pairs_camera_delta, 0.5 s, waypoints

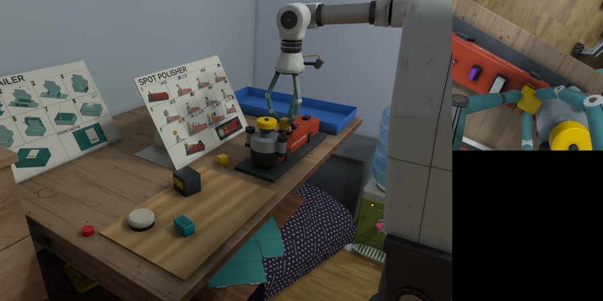R 183 -97 1132, 0 90 43, -59 35 -73, 24, tips 0 -16 199, 16 9 200, -18 10 200. Base. Camera 1297, 0 -90 -44

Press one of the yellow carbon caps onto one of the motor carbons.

position x=-1 y=+10 z=+5 rotation rx=+0.4 ry=-0.4 rz=+0.0 grip=-16 thumb thumb_x=+0 thumb_y=+3 thumb_z=-1 index index_x=-9 index_y=-3 index_z=-3 middle middle_x=+8 middle_y=-3 middle_z=-2 | base forward=+0 left=+0 turn_left=+0.0
